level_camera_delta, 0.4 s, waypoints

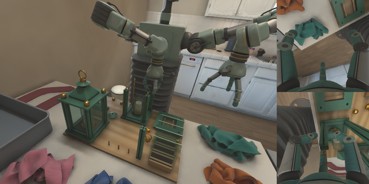R 115 361 662, 1 100 -1, -84 1 -55, 34, tips 0 -25 146, 22 13 146, -22 13 146. L 401 268 517, 0 100 0, -93 0 36, 142, tips 0 80 147, 70 -40 147, -70 -40 147. Base. Camera 530, 5 50 87, 100 -9 0

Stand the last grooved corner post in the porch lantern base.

R488418502500500500501i500501500m500500500 L500500500500500500468t500485500i483511500m517511500 B500500500
